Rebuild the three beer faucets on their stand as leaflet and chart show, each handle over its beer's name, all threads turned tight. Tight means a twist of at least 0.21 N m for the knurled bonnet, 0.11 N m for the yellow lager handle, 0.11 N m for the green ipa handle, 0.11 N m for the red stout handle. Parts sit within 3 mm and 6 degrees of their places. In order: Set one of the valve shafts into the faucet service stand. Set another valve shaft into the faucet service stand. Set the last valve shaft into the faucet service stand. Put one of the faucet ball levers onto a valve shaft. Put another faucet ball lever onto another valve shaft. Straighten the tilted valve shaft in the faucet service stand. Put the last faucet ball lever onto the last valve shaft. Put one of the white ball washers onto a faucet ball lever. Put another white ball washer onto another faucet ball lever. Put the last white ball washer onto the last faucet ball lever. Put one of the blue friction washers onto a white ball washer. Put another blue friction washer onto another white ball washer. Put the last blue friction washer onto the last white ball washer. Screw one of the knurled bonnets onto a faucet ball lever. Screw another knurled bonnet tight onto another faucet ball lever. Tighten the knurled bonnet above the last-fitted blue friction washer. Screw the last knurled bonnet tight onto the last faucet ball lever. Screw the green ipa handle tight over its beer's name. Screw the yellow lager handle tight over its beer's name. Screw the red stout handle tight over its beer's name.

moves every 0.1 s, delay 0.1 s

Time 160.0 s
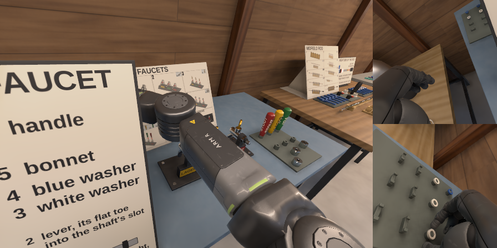C535 R396605356488598515403491479010t515529624i515565625m507543575r490540566l478539559e499554332 L404553228500600500570500429096t515512623i521394624m504394625r487393622l472396602e388548154 E455529

Rt500505500i500496500
Rt500505500i500496500
Rt500505500i500498500
Rt501503499i501497499m500500499
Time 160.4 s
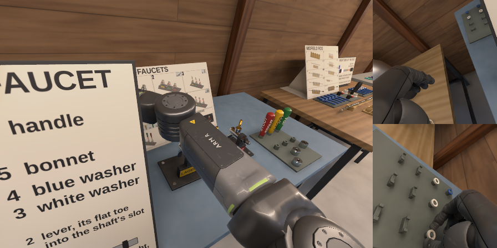C535 R396604356488598515403491479003t515534625i515562626m507543575r490540566l478539559e499554332 L404553228500600500570500429096t515512623i521394624m504394625r487393622l472396602e388548154 E455529

Rt501507497i501492497m500500497r500500498l501500498
Rt501511496i502489496r500500497
Rm500500497r500500497l501501497
Rm500500497r500500497
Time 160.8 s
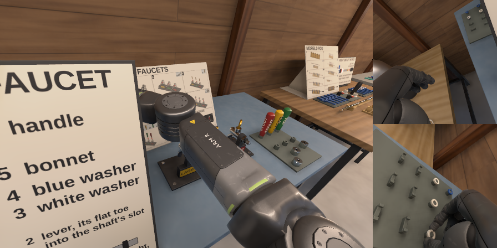C535 R396605356488598515403491479002t515535624i516560625m507544572r490540563l479539557e499554332 L404553228500600500570500429096t515512623i521394624m504394625r487393622l472396602e388548154 E455529

Rm500500497r500500497l501500498
Rm500500497r500500497l500500498
hold
R501494500m500500497r500501497l500500498
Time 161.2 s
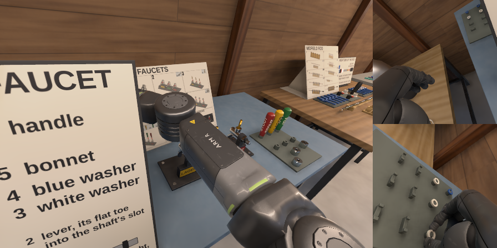C535 R396605356488598515403491479002t515535624i516560625m507544568r490540560l479540554e499554332 L404553228500600500570500429096t515512623i521394624m504394625r487393622l472396602e388548154 E455529

R502486500
R506474500m500500497r500501498l500501498
R513463500
R524458500500501501500m500501498r500501498
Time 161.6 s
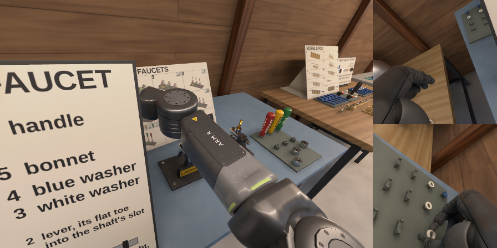C535 R398598356488598515403491479002t515535624i516560625m507544565r490541557l478540552e500552332 L404553228500600500570500429096t515512623i521394624m504394625r487393622l472396602e388548154 E455529

R536459500500502501500e540473515
R546464501499502502500t502511496m500501499r499501499l500501499e551474516
R551468502499502502500
R554473502499502501500
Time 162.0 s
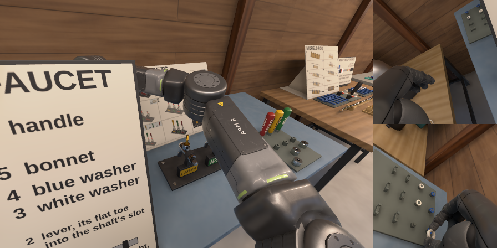C535 R411583356486598515402489481002t515536624i516561625m507545563r490542556l478541551e514542338 L404553228500600500570500429096t515512623i521394624m504394625r487393622l472396602e388548154 E455529

R556477501499502501500
R556479501499502501500
R556480502499502501500
R557481502e554498498
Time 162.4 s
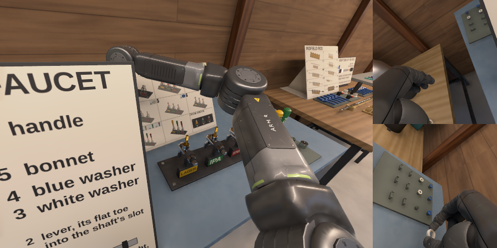C535 R432574357484597516402487484002t516536624i516561625m507545563r490542556l478542551e537538342 L404553228500600500570500429096t515512623i521394624m504394625r487393622l472396602e388548154 E455529

R558483503499501500500e554500495
R558484502t500510497i501489497r500501500
R557485503499501500500
R558485503
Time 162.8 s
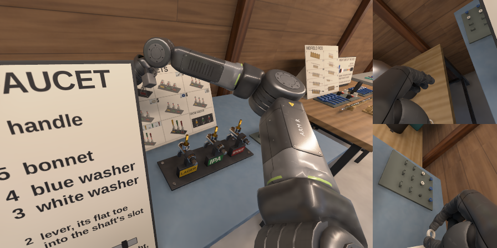C535 R455567358483597515402486485002t516536624i515561625m507545563r490543556l478542551e558538341 L404552228500600500570500429096t515512623i521394624m504394625r487393622l472396602e387548154 E455529

R557486503500500500500
R558487503
R558488503
R558489503
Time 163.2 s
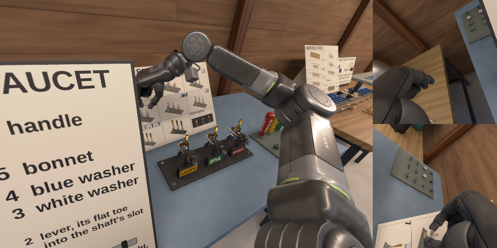C535 R477562360483597516402485486002t515536624i515561625m507545563r490543556l478542551e576543336 L404552228500600500570500429096t515512623i521394624m504394625r487393622l472396602e387548154 E455529

R558489504499499499500
R558490504
R558491505500498498500
R558492505
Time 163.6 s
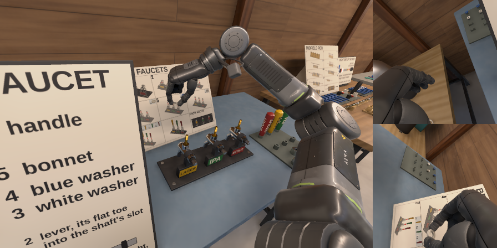C535 R500559361483597515402485485002t515536624i515561625m507545563r490543556l478542551e589550329 L404552228500600500570500429096t515512623i521394624m504394625r487393622l472396602e387548154 E455529

R558493505500498498500
R558495505500498498500
R557497505500498498500
R557500505500498498500
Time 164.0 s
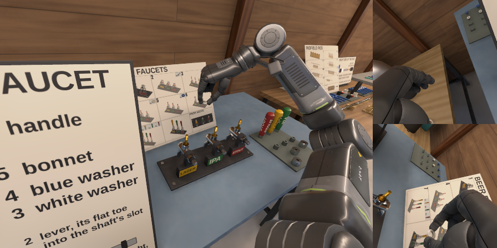C535 R523556364484597516402487483002t515536624i515561625m507545563r490543556l478542551e598557323 L404552228500600500570500429096t515512623i521394624m504394625r487393622l472396602e387548154 E455529

R558503506500498498500e510514488
R556510506500497497500e509516489
R553517506e508517488
R543524505500498498500e509517487
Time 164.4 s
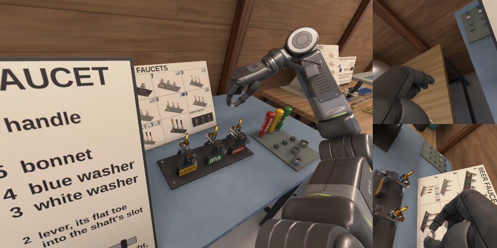C535 R546558366486598516403489480002t515536624i515561625m507545563r490543556l478542551e603562317 L404551228500600500570500429096t515512623i521394624m504394625r487393622l472396602e387547154 E455529

R528528503
R514525501
R504513500
hold
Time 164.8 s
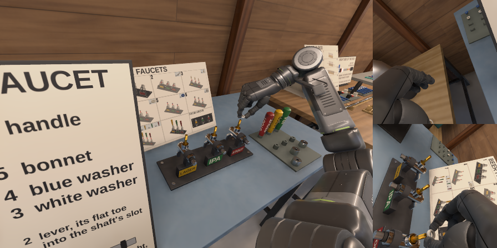C535 R556569367487598515403490479002t515536624i515561625m507545563r490543556l478542551e606569312 L404552228500600500570500429096t515512623i521394624m504394625r487393622l472396602e387548154 E455529

R498499500500499499500
hold
hold
hold
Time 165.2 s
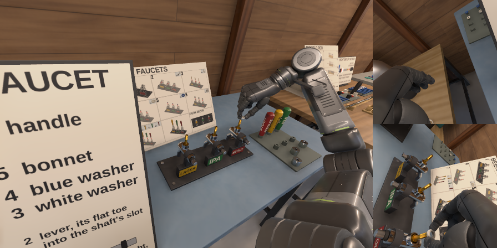C535 R556569367487598515403491478002t515536624i515561625m507545563r490543556l478542551e607569312 L404552228500600500570500429096t515512623i521394624m504394625r487393622l472396602e387548154 E455529

hold
R498499499
hold
R498499499
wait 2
R498500500501500500500
R497501500503500499500t500509497
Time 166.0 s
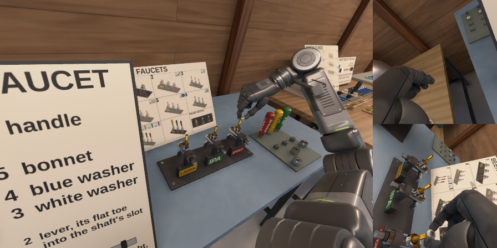C535 R555569367487598515403491478002t515536624i515561625m507545563r490543556l478542551e607569312 L404552228500600500570500429096t515512623i521394624m504394625r487393622l472396602e387548154 E455529

R497502499
R498503499
R499504499
R499505500
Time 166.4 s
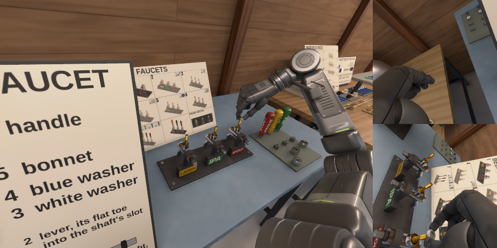C535 R555571367488598518403492478002t515536624i516561625m507545563r490543556l478542551e607570311 L404552228500600500570500429096t515512623i521394624m504394625r487393622l472396602e387548154 E455529

R499508500
R499510500
R499512500
R499512500501500500500
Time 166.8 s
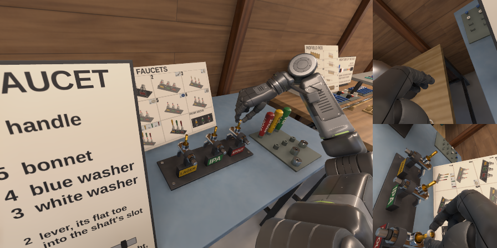C535 R555574367488598518403492478002t515536624i516561625m507545563r490543556l478542551e608571310 L404552228500600500570500429096t515512623i521394624m504394625r487393622l472396602e387548154 E455529

R499512500
R499510499t500507498i501492497
R499506499t500502499i500497499
Rt500499500i500501500
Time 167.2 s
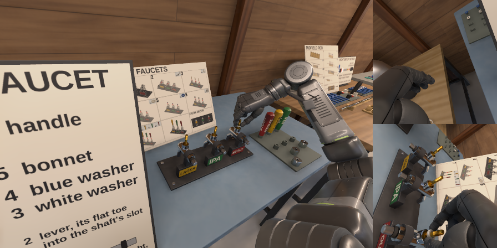C535 R555579367488598518403492478002t515535624i516560625m507545563r490543556l478542551e609572308 L404552228500600500570500429096t515512623i521394624m504394625r487393622l472396602e387548154 E455529

Rt500499500i500501500
Rt500499500i500502500
Rt500498500i500502500
Rt500496500i499504500
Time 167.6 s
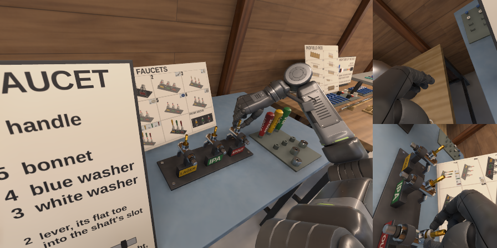C535 R555580367488598518403492478005t515534624i515563625m507545563r490543556l478542551e609573308 L404552228500600500570500429096t515512623i521394624m504394625r487393622l472396602e387548154 E455529

Ri499502500
Rt500497500i500501500m500500502r500499502l500499501
Rt500498500m500498504r500497503l501498503
Rt500498500i500501500m500497505r500498506l501498506
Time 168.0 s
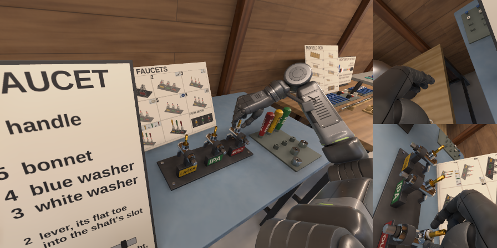C535 R555580367488598518403492478011t515530624i515565625m507545563r490543556l478541551e609573308 L404552228500600500570500429096t515512623i521394624m504394625r487393622l472396602e387548154 E455529

Rm499499506r500500504l500500504
Rr500500503l500500502
Rr500500502l500500502
Rm500500502r500500502
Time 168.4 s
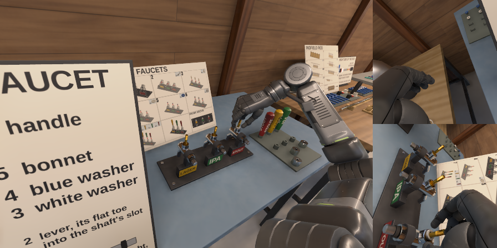C535 R555580367488598518403492478012t514528624i515567625m506543570r490541562l478540556e609573308 L404552228500600500570500429096t515512623i521394624m504394625r487393622l472396602e387548154 E455529

Rm500500502r500500502
R500494500m500500502r500500502l501500501
R500485500m500500502l501500501
R498474500m500501502r500500501
R496468500499500499500l500499501
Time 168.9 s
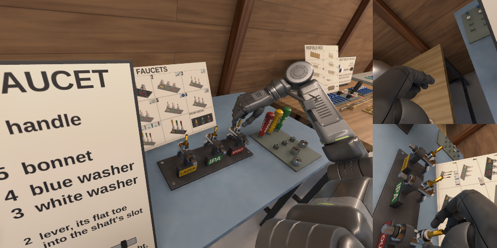C535 R555577368488598518403492478012t514528624i515567625m506543573r490541565l479540559e609572308 L404552228500600500570500429096t515512623i521394624m504394625r487393622l472396602e387548154 E455529

R489462501497501497500
R478457503494501495500
R468454501491502494500
R464453497489503493500
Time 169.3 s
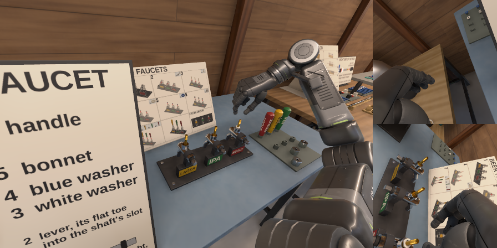C535 R551563368491598515402494479012t514528624i515567625m506543574r490541566l478539560e604564316 L404552228500600500570500429096t515512623i521394624m504394625r487393622l472396602e387548154 E455529

R470458493490503494500
R479466491493503496500
R489478493495502498500
R496490496498501499500
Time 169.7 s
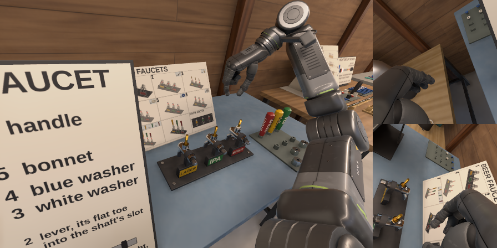C535 R540547365499600502401499483012t514528624i515567625m506543574r490541566l478539560e594551326 L404552228500600500570500429096t515512623i521394624m504394625r487393622l472396602e387548154 E455529

hold
R500499499
hold
R499498499 L499499499
R500492498e500496500 L500493498e498499506
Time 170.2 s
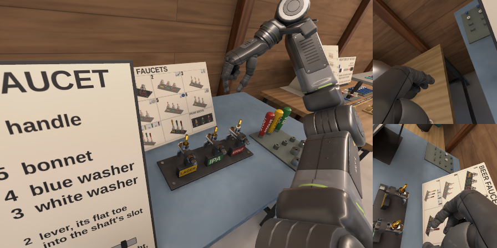C535 R539544365500600500401500484012t514528624i515567625m506543574r490541566l478539560e592550327 L404552228500600500570500429096t515512623i521394624m504394625r487393622l472396602e387548154 E455529

R501483498e498490502 L501484498e497496512
R501477498e495486504 L501478499e497492515
R499479499e493488505 L500479499e499491512
R498486500e496489503 L498486500e502490503
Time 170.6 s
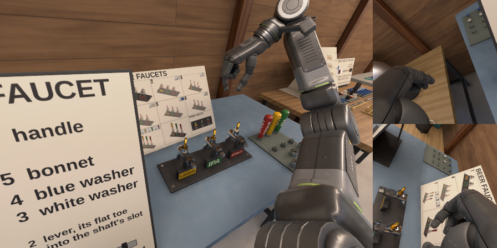C534 R538543366500600500401500484012t514528624i515567625m506543574r490541566l478539560e589550330 L402551229500600501570500429096t515512623i521394624m504394625r487393622l472396602e384550159 E455529

R498495502 Le501496499
L498500500
hold
R499498499
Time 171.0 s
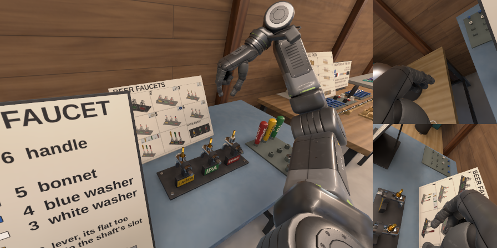C533 R534547369500600500401500484012t514528624i515567625m506543574r490541566l478539560e585554333 L399555232500600500571500429096t515512623i521394624m504394625r487393622l472396602e382555163 E455529

hold
hold
B499499504
B497495515
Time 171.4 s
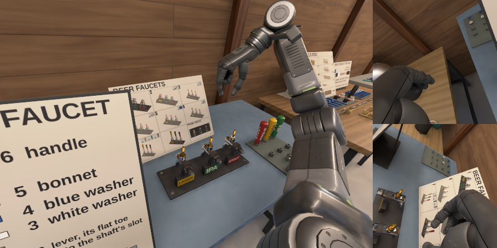C533 R534547369500600500401500484012t514528624i515567625m506543574r490541566l478539560e586554333 L399554232500600500571500429096t515512623i521394624m504394625r487393622l472396602e382555163 E455529

B494490529
B492485543
B490481555
B488477564
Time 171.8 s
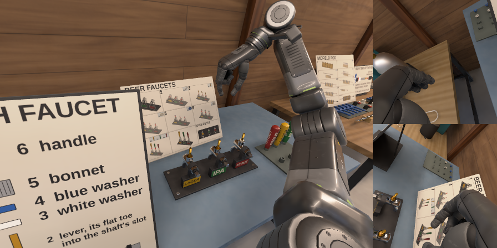C533 R535546369500600500401500484012t514528624i515567625m506543574r490541566l478539560e587554331 L399554232500600500571500429096t515512623i521394624m504394625r487393622l472396602e381555166 E455529

B487475571
B487473576
B486472580
B486472579
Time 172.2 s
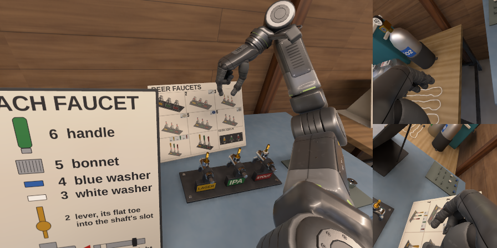C533 R534546369500600500401500483012t514528624i515567625m506543574r490541566l478539560e587554330 L399554232500600500571500429096t515512623i521394624m504394625r487393622l472396602e379555166 E455529

B487474576
B488476568
B489479561
B491483550
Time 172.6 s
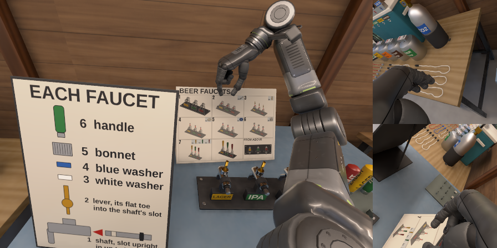C533 R534547369500600500401500483012t514528624i515567625m506543574r490541566l478539560e586554331 L399554232500600500571500429096t515512623i521394624m504394625r487393622l472396602e380555165 E455529

B493487539
B495491525
B498496511
hold
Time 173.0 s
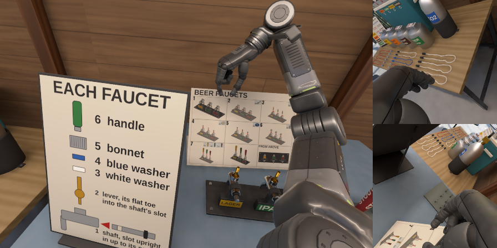C533 R534547369500600500401500483012t514528624i515567625m506543574r490541566l478539560e585554332 L399554232500600500571500429096t515512623i521394624m504394625r487393622l472396602e381555163 E455529

hold
hold
hold
hold
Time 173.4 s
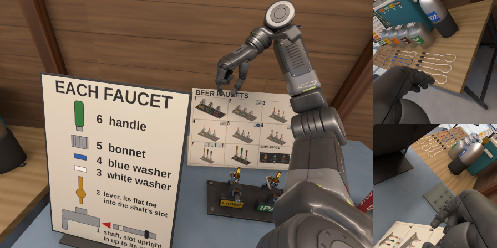C533 R534546369500600500401500483012t514528624i515567625m506543574r490541566l478539560e586554333 L399554232500600500571500429096t515512623i521394624m504394625r487393622l472396602e383555163 E455529

E493506
E472520
E450536
L499500499 E439543
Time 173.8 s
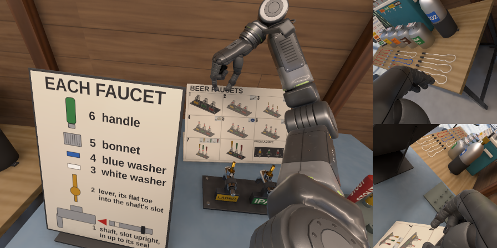C535 R527546371500600500402500478012t514528624i515567625m506543574r490541566l478539560e580553337 L399553227500600500574500433096t515512623i521394624m504394625r487393622l472396602e386554157 E452531

E451534
hold
hold
hold
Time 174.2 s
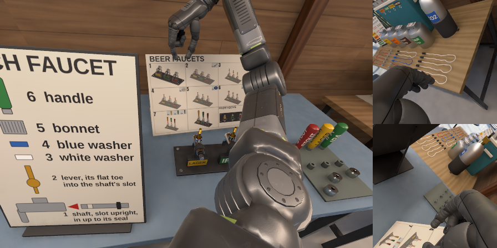C542 R498543374500600500408500460012t514528624i515567625m506543574r490541566l478539560e557550352 L401551209500600500586500448096t515512623i521394624m504394625r487393622l472396602e401551137 E441539

hold
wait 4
Re503497498
hold
Re506494497 Le500499499
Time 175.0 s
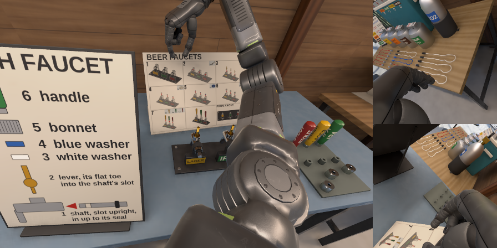C542 R497543374500600500409500459012t514528624i515567625m506543574r490541566l478539560e556550352 L401551208500600500586500449096t515512623i521394624m504394625r487393622l472396602e402551136 E441539

hold
Re505495497 Le499499501
R499499499
hold
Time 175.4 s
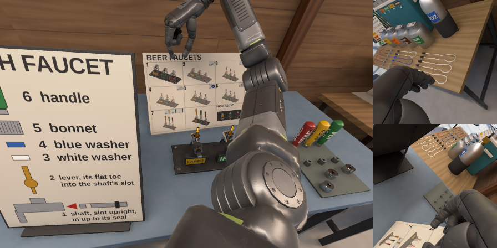C542 R497543374500600500409500459012t514528624i515567625m506543574r490541566l478539560e558548351 L401551208500600500586500449096t515512623i521394624m504394625r487393622l472396602e402551136 E441539

Re502497498
hold
hold
hold
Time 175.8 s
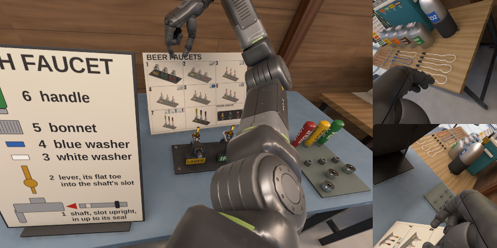C542 R497543374500600500409500459012t514528624i515567625m506543574r490541566l478539560e559547351 L401551208500600500586500449096t515512623i521394624m504394625r487393622l472396602e402551136 E441539

hold
R488502501500501500500
R476505503500503501500
R460510506500505501500
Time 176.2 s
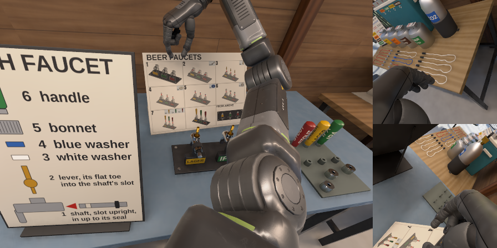C542 R494544375500600500408500460012t514528624i515567625m506543574r490541566l478539560e558547351 L401551208500600500586500449096t515512623i521394624m504394625r487393622l472396602e402551136 E441539

R451513508500505501500
R445517509500505501500
R443519510500505502500
R444521510501506502500e474494505
